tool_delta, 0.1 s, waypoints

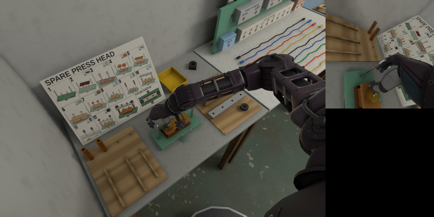R -51 669 395, 0 100 0, -98 0 18, 38, tips 18 15 105, 20 65 105, 5 65 106, -9 34 56, -18 33 50. Base. Camera 741, -5 81 58, 100 6 0

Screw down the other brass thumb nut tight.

R485502501499500500494t494506499i500500500m500501500r500501499l500500500 B500500500
